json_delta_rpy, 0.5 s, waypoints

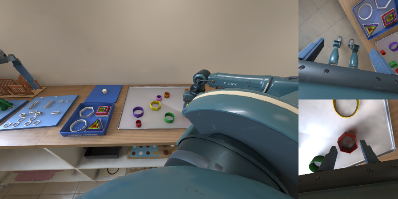R 203 -524 55, -1 0 -100, -86 -50 1, 56. L 511 57 323, 0 0 -100, 0 -100 0, 110. Base. Head -46 40. Camera 88 -61 480, 53 -55 -64, -72 -70 0

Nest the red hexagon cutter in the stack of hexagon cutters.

{"right": {"position": {"x": 0.6, "y": 0.7, "z": -22.3}, "rotation": {"roll": 0.3, "pitch": -0.3, "yaw": 0.0}, "grip": 0.41}, "left": {"position": {"x": 0.0, "y": -0.1, "z": 0.0}}, "base": {"forward": 0.1, "left": 0.1, "turn_left": 0.0}}
